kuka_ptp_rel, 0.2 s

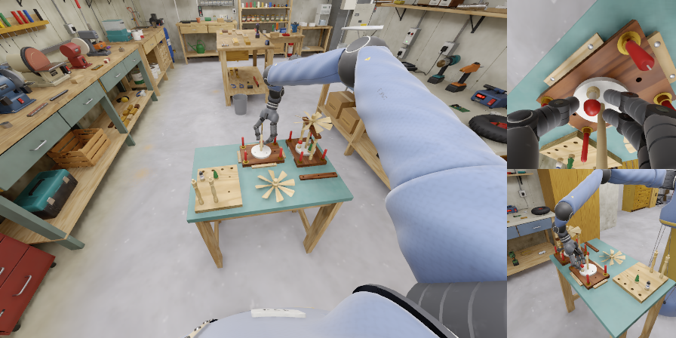R joints 101 21 -129 55 -65 49 -98, 955 -230 86, -22 29 -93, -71 -70 -5, 33, tips 0 -29 177, 15 26 178, -15 27 178. Torso joints 660. Base. Camera 139 -20 697, 69 -13 -72, -19 -98 0

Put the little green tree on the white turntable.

PTP_REL {A1 2.01, A2 2.31, A3 1.96, A4 2.92, A5 -1.58, A6 -1.59, A7 3.44}
GRIP(27.3)
SET_thumb({thumb_x 0.0, thumb_y 4.2, thumb_z -0.9})
SET_index({index_x 0.0, index_y -6.8, index_z -0.9})
SET_middle({middle_x 0.0, middle_y -6.1, middle_z -1.0})
SET_base({forward 0.0, left -0.1, turn_left -0.04})
